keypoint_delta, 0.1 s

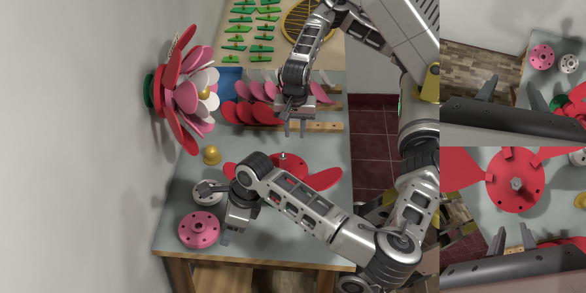R 123 920 1000, 1 100 2, -98 0 21, 31. L -69 873 646, -34 94 5, 16 0 99, 60. Base. Camera 1086, -7 69 72, 100 10 0

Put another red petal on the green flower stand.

R498520555495500481512500519 L500500500 B500500500
